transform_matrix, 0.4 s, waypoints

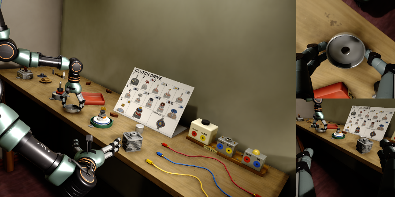R 406 -322 137, 49 87 -7, 87 -48 14, 126, tips 0 -75 146, 12 74 147, -12 74 147. L 454 241 26, 1 0 -100, -78 62 0, 69, tips 0 44 146, 12 -42 146, -12 -42 146. Base. Camera 131 -1049 599, 49 80 -33, 87 -46 17
right matrix: -0.090 0.867 0.490 0.406 0.131 -0.478 0.869 -0.322 0.987 0.142 -0.070 0.137; gripper: 0.126; thumb: 0.000 -0.075 0.146; index: 0.012 0.074 0.147; middle: -0.012 0.074 0.147
left matrix: -0.624 -0.782 0.005 0.454 -0.782 0.624 0.000 0.241 -0.003 -0.004 -1.000 0.026; gripper: 0.069; thumb: 0.000 0.044 0.146; index: 0.012 -0.042 0.146; middle: -0.012 -0.042 0.146
base: 0.000 0.000 0.000

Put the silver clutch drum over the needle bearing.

right matrix: -0.091 0.867 0.490 0.406 0.131 -0.478 0.869 -0.323 0.987 0.144 -0.070 0.137
left matrix: -0.624 -0.782 0.005 0.454 -0.782 0.624 0.000 0.241 -0.003 -0.004 -1.000 0.044; gripper: 0.054; thumb: 0.000 0.033 0.145; index: 0.012 -0.033 0.146; middle: -0.012 -0.031 0.145
base: 0.000 0.001 0.000
